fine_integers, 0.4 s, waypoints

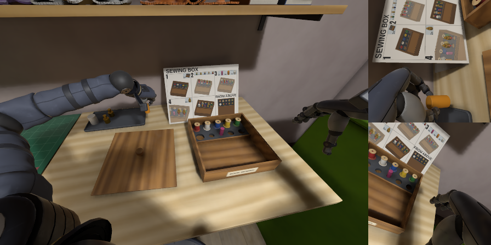R 494 -225 1036, 0 0 -100, 94 34 0, 96, tips 15 -12 123, 21 106 124, 4 106 125, -13 107 122, -28 104 102. L 566 384 944, 20 43 -88, -91 42 0, 10, tips 15 -29 124, 15 -64 125, 7 -45 62, -10 -43 56, -22 -42 51. Base. Head 20 42. Camera 129 29 1309, 70 25 -67, 34 -94 0
49445,-22512,103638,-18010,-25738,64,9600,1493,-1203,12307,2111,10564,12424,394,10632,12533,-1255,10667,12163,-2816,10435,10223,56643,38434,94431,-14561,22780,3678,1039,1520,-2935,12405,1506,-6407,12527,684,-4542,6242,-1016,-4264,5572,-2215,-4163,5070,0,0,0,3475,7315

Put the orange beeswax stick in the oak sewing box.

49440,-22526,103652,-18011,-25741,60,9600,1492,-1200,12307,2112,10562,12425,393,10631,12533,-1256,10666,12164,-2816,10434,10224,54427,25944,94613,-14794,22699,3744,0,1613,-4084,12114,1654,-5291,12227,682,-4469,6321,-1065,-4218,5631,-2149,-4179,5132,-1,0,-2,3472,7327
